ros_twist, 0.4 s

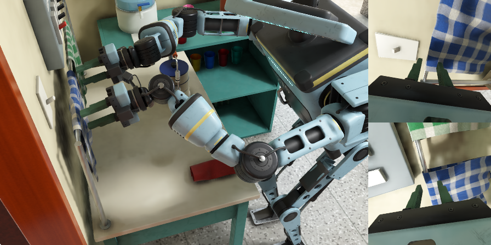R 777 -107 493, 98 0 -21, -21 1 -98, 38. L 781 99 496, 98 1 -21, -21 -1 -98, 38. Base. Camera 723 850 1145, -19 -70 -69, -96 29 -3

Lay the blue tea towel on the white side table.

right_twist: {linear: {x: 0.012, y: 0.000, z: -0.004}, angular: {x: 0.00, y: 0.00, z: 0.00}}
right_gripper: {position: 0.038}
left_twist: {linear: {x: 0.007, y: -0.002, z: -0.002}, angular: {x: 0.00, y: 0.00, z: 0.00}}
left_gripper: {position: 0.038}
cmd_vel: {linear: {x: 0.000, y: 0.000}, angular: {z: 0.000}}
